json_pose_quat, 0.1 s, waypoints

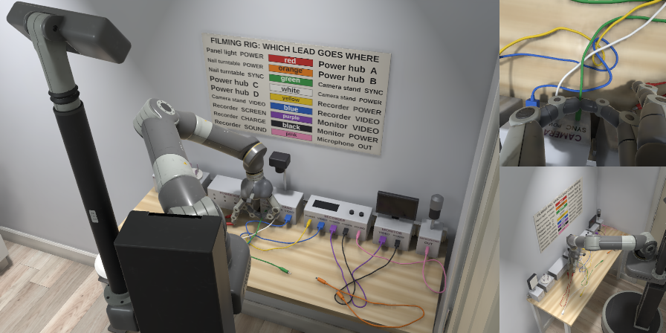R 595 -53 43, -5 -8 -100, 15 98 -8, 0, tips 0 -16 158, 30 95 176, 0 5 161, -30 95 176. Base. Camera -809 -318 1312, 79 17 -59, 16 -99 -6
{"arm": {"position": [0.595, -0.053, 0.043], "rotation": [0.021, -0.078, -0.996, 0.041], "gripper": 0.000, "thumb": [0.000, -0.016, 0.158], "index": [0.030, 0.095, 0.176], "middle": [0.000, 0.005, 0.161], "ring": [-0.030, 0.095, 0.176]}, "base": [0.000, 0.000, 0.000]}

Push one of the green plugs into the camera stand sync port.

{"arm": {"position": [0.608, -0.055, 0.045], "rotation": [0.017, -0.077, -0.996, 0.041], "thumb": [0.000, -0.007, 0.153], "middle": [0.000, -0.010, 0.151], "ring": [-0.030, 0.096, 0.175]}, "base": [0.000, 0.000, -0.001]}
